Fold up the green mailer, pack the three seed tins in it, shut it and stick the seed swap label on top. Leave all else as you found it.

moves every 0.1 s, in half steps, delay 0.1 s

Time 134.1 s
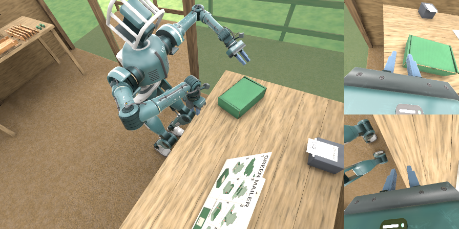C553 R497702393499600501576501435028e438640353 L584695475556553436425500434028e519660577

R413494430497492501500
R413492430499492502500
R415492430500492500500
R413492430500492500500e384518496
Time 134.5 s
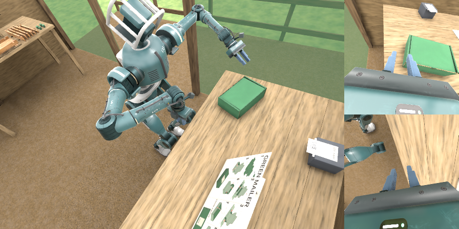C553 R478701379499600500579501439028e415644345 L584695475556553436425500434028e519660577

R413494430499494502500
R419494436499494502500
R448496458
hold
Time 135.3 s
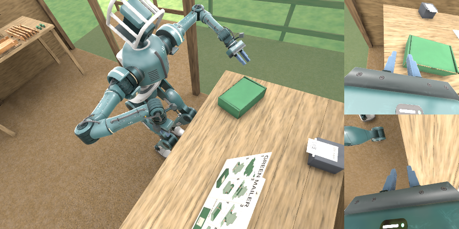C553 R460699364498600500582501443028e388650346 L584695475556553436425500434028e519660577

R500502500 B519490501
B532483502
B543477502
B549473502
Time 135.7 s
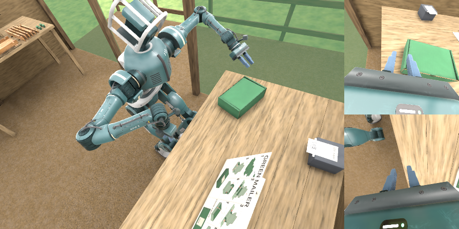C553 R465699355498600500583501444028e392650338 L589695466556553436425500434028e522660570

B551472502
B549474502
B542478502
R499498502 B532483502
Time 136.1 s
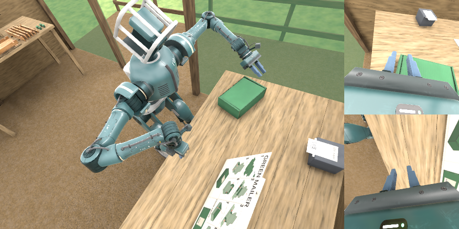C553 R477700332498600500583502444028e404650316 L601695445557553437426500433028e533660548

B519489501
hold
hold
hold
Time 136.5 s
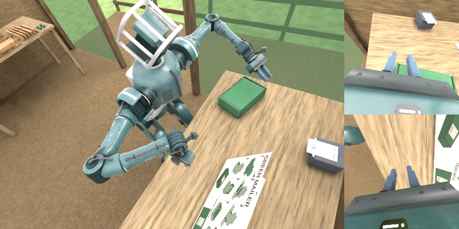C553 R481700325498600500583502444028e409650306 L604695438557553437426500433028e538660539

hold
hold
hold
L505506459514506487504
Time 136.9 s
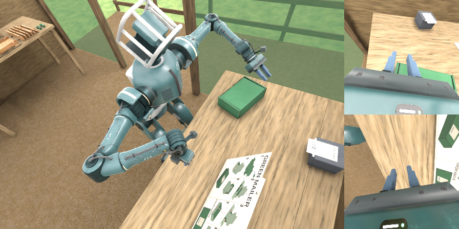C553 R480699326498600500583501444028e409650307 L604695438557553437426500433028e537660539

L510512415527512473500
L514514397533514469500
L513514399533514469500
L511512398533514469500
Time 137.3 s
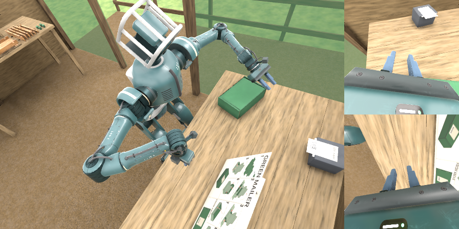C553 R481699326498600500583501444028e409650307 L606698421562554443423527442032e549670528

L511514400533514469500
L511512398531514468500e546530394
L511512398531514468500
L511512400533514469500
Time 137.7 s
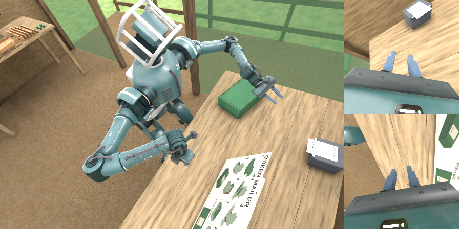C553 R481699326498600500583501444028e409650307 L609700399569551449428557460032e562681504

L511514400533514469500
L511514398533514469500
L511514398533514469500
L511512398533514469500
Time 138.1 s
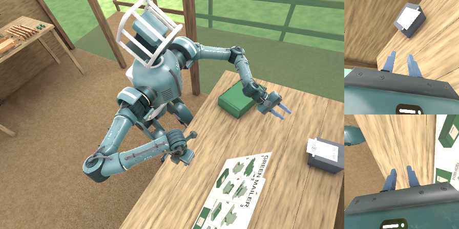C553 R481699326498600500583501444028e409650307 L611703377576547454441580485032e566683480

L511512398533516469500e491488394
L511512398532516470500e484482395
L510512406530514471500
L505506443519508482500
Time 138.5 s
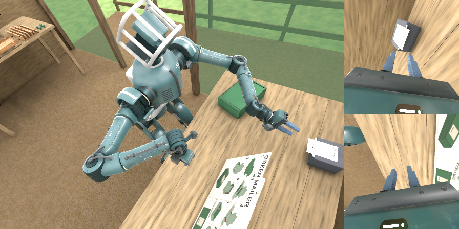C553 R481699326498600500583501444028e409650307 L614706354581539456462592512032e564681456

L502502481
hold
hold
hold
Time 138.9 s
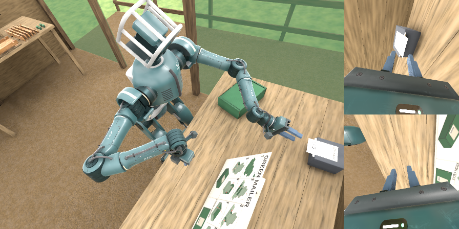C553 R481699326498600500583501444028e409650307 L614706350582537457467593518032e562680448

hold
L502502501
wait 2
L499500502
hold
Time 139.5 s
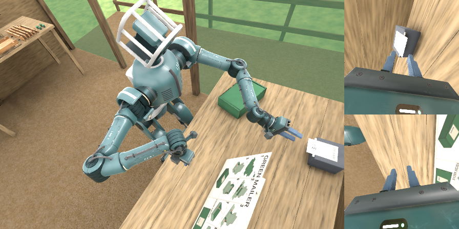C553 R481699326498600500583501444028e409650307 L614706350582537457467593517032e562680448

hold
L522514490493502486500
L542528479486502472500
L546536474484502471500
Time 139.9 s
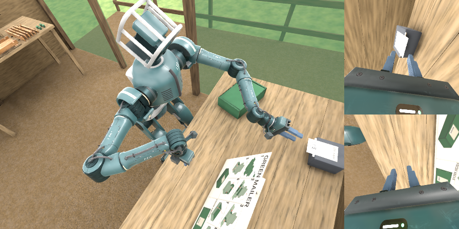C553 R480699326498600500583501444028e409650307 L616707349583533456471594516032e561682448

L543528475487502475500
L543520475492502483500
L540512478
L523506486
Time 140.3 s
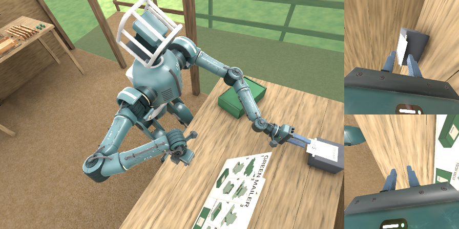C553 R481699326498600500583501444028e409650307 L626713344587514453488599507032e555688439

hold
hold
L502500501500500500468
hold
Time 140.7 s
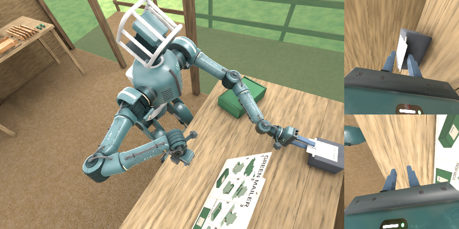C553 R481699326498600500583501444028e409650307 L629714342587514452488599507032e553688435

hold
hold
hold
hold
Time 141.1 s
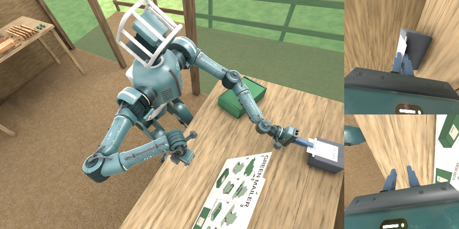C553 R481699326498600500583501444028e409650307 L629714342587514452488599507002e553688435

hold
hold
hold
hold
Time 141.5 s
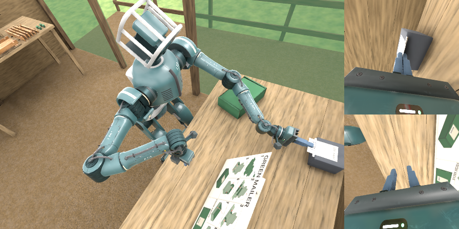C553 R480699326498600500583501444028e409650307 L629714342587513452488599506000e553688435

L483494508
L469486515
L460468522
L466454522e530478546
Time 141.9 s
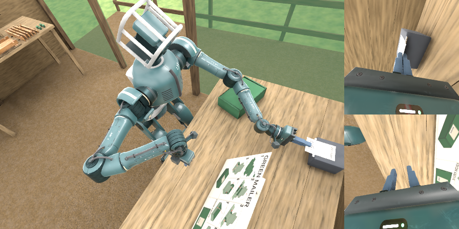C553 R481700326498600500583501444028e409650307 L626713344587514452488599507000e555688440

L468448519
L469446517
L477436514
L484432511
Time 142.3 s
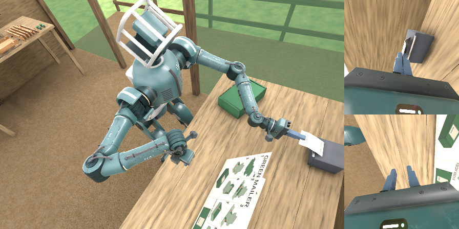C553 R481699326498600500583501444028e409650307 L618703348587514452488599507000e561684448

L493454506
hold
hold
hold
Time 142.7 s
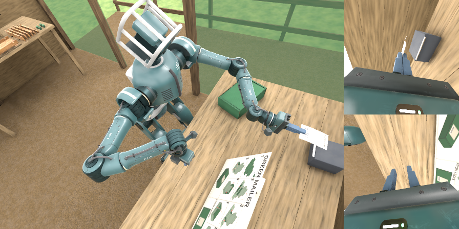C553 R480699326498600500583501444028e409650307 L616693350587514452488599507000e563680451

L498498499
hold
B497501504
B491504516
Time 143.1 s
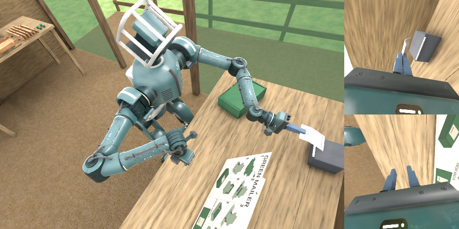C553 R481699326498600500583501444028e409650307 L616693349587514452488599507000e563680451

B482509533
B473512549
B467515560
B464515565
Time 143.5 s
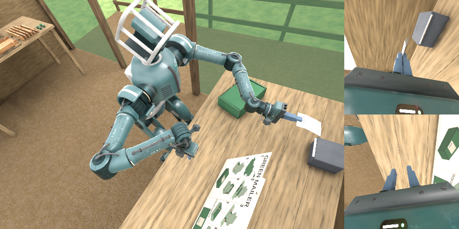C553 R486700335498600500588502452028e417650310 L619693371591514460488599506000e557680467

B464515565
B466514561
B472512552
B480509538
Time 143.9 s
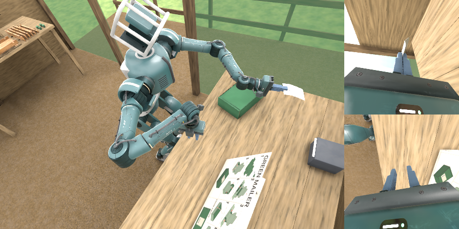C553 R495699358498600499595501470028e432650320 L619693419597513478487599503000e539680501

B490505520
hold
hold
hold
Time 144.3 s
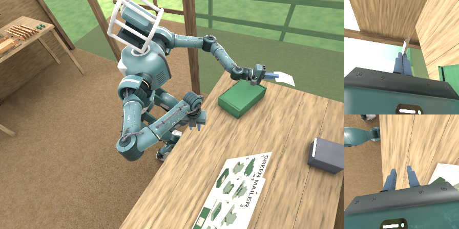C553 R498699367498600499597501477028e438650324 L616693437598513485487599502000e531680513

hold
hold
hold
R538498523496488498485 L458492501500516500500
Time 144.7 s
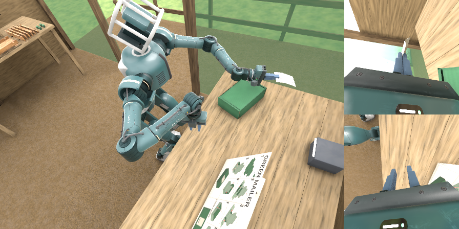C553 R498699367498600499597501477028e437650324 L617693436598513485487599502000e531680513

R575496548493474497500 L414484502500532500500
R591494561492470499500 L397482506499540502500
R591494557492470499500 L397480501499540502500e484482591
R592494555493470497500 L395480500500540500500
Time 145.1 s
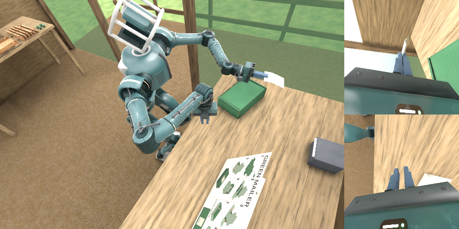C553 R513699377500600494600500494013e454646329 L599690437592514464487599505000e530680527

R591494557493470497500e591478557 L394484502500540500500
R590494559491470496500e584480562 L396494499500540500500
R593496558492470494500e578486566 L396506494500542500500
R591496557493470495500 L400528489499540502500
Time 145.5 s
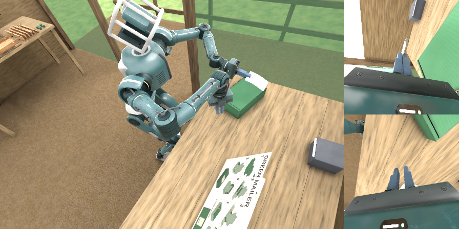C553 R533697389503599488599499517013e475641342 L576688437578514438490599509000e525677544

R591494557493470497500 L408538486499538502500
R593494558491468496500 L439528489500524500500
R594496556491470496500 L480510496500510500500
R592496555493470495500
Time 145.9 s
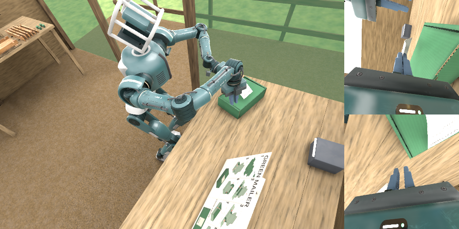C553 R553696401508598484592499539013e490640358 L560693435563514423491599511000e520680552

R594494556493470495500e547504599
R591494557491470496500
R586494553492472494500
R556498533495482496500
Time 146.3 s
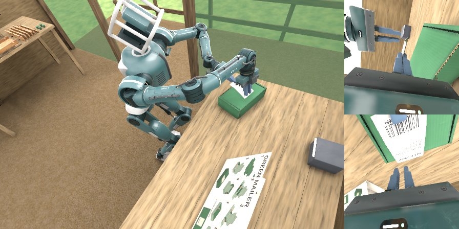C553 R572695413514597480581500558013e501642380 L561693435562514423491599511000e520680552

R520500509
hold
hold
hold
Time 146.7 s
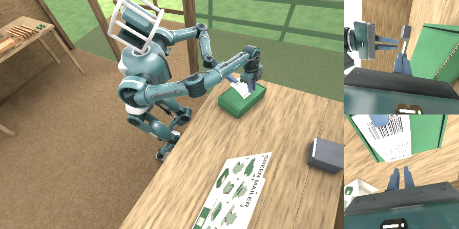C553 R577695416516597480578500562013e503644389 L561693435562514423491599511000e520680552

hold
R501498498
L501498498
hold
hold
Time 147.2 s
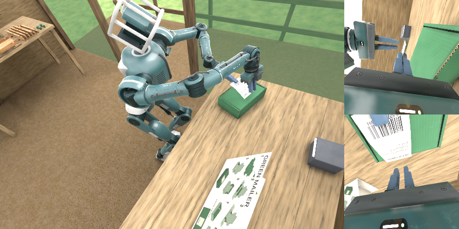C553 R577695415516597480578500562013e503644389 L561693435562514423491599511000e520679552

hold
R496520505500498500515 L503520499
R492542509 L503540499
R492554509 L504548500
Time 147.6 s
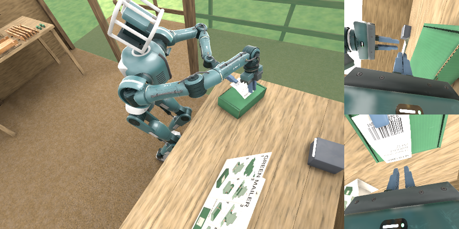C553 R577696416516597480578500563019e503645389 L561695435562514423491599511000e520680552

R492554509 L504544500500498500500
R489552510 L498538504505498504500
R489548510e502512496 L492532508509500508500
R492538508e501510498 L493528512513500510500
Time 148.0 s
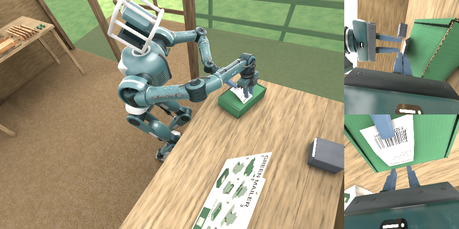C553 R575708418516597480578500563028e504650387 L562704435562516423490599512000e518686551

R496526505 L493528510513500510500
R498522504 L495518507508500506500
R498518504 L497506501504500502513
R498512504 L500496500
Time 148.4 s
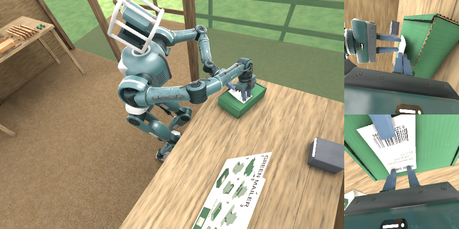C553 R574715419516597480578500563028e504652387 L560710437561526425484597520000e519683552

L500492500
L499492502e504486502
L499492502
L499494502
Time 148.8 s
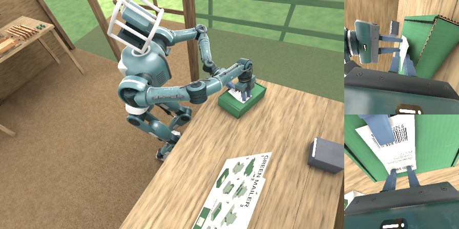C553 R574715420517597480578500563028e504653387 L560708437561526425484597520013e520681552

hold
hold
hold
R500508500 L481488524
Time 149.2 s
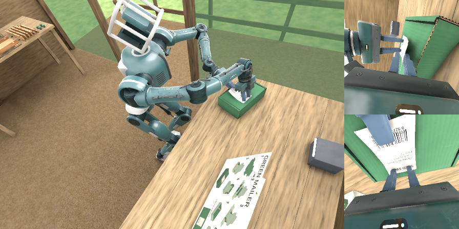C553 R574715420517596480578500563028e504653387 L560708437561526425484597520013e520681552

L462478549
R500506500 L452494560501500503500
L457526555503500503500
L476562531505500504500
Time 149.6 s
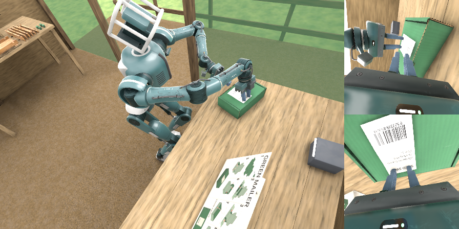C553 R574715420517597480578500563028e504653387 L553705446561527425483596521013e514678560

L497582503505500504500
L510562487
L514526482502500501500
L514508482502500501500
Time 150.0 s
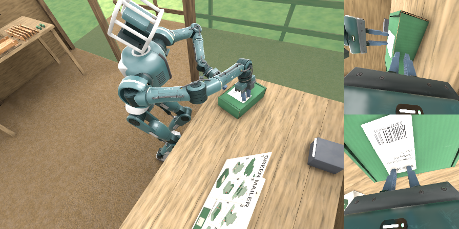C553 R574715420516597480578500563028e504653387 L551719448560530426481595523013e511685562

R497506503 L513504484
R484508517 L508502491
R470508535
R462508547
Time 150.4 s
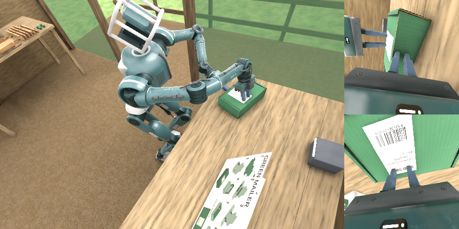C553 R573715421517596479578500563028e504652386 L553720445560531426480595524013e513686559

R461510551
R461510551
R458510552501500503500e502492516
R460510548
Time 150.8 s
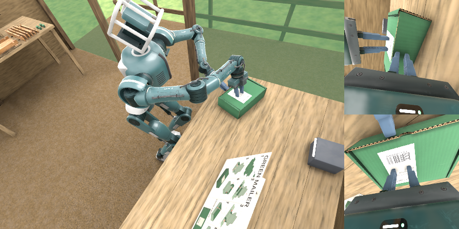C553 R565715430517596480578500563028e504652388 L553720445560531426481595524013e513685559

R462510547
R475508533 L503502497
hold
R496508505
